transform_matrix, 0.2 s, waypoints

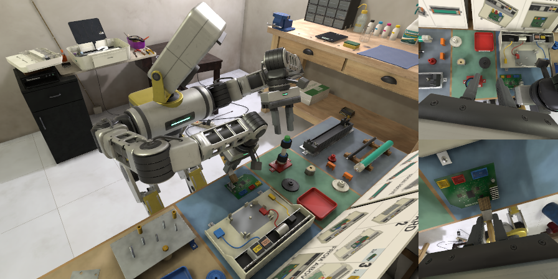R 302 66 898, -29 -8 -96, -3 -100 9, 21. L 377 211 1038, 45 -12 -88, -26 -97 0, 36. Base. Camera 741 -373 1503, -61 49 -62, 61 79 1
right matrix: 0.958 -0.030 -0.286 0.302 -0.054 -0.996 -0.077 0.066 -0.282 0.089 -0.955 0.898; gripper: 0.021
left matrix: 0.854 -0.256 0.453 0.377 -0.226 -0.967 -0.121 0.211 0.469 0.001 -0.883 1.038; gripper: 0.036
base: 0.000 0.000 0.000

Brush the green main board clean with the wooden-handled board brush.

right matrix: 0.957 -0.031 -0.288 0.312 -0.055 -0.996 -0.076 0.065 -0.285 0.088 -0.955 0.894; gripper: 0.000
left matrix: 0.854 -0.256 0.453 0.377 -0.226 -0.967 -0.121 0.211 0.468 0.001 -0.883 1.038
